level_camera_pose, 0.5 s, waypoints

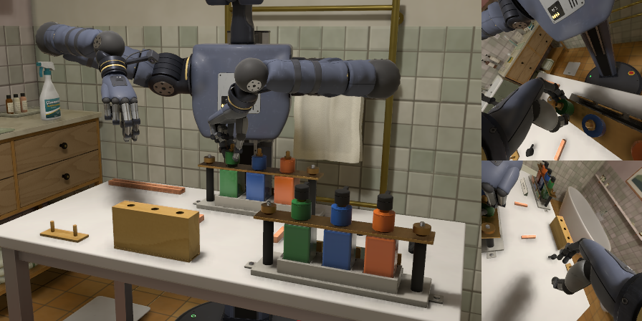R -260 235 1229, 0 100 0, 39 0 -92, 39, tips 15 20 124, 24 73 125, 6 74 126, -10 41 66, -22 39 60. L -18 290 1258, -1 100 0, 49 1 -87, 27, tips 12 -27 124, 24 -69 125, 6 -68 125, -10 -43 56, -22 -42 51. Base. Camera 1277, 0 24 97, 100 0 0
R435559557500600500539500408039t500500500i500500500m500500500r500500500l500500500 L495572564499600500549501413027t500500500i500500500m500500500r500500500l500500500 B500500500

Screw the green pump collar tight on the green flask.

Rl500500499 L496572565500600500451500413012t505481494i499511497m500511496
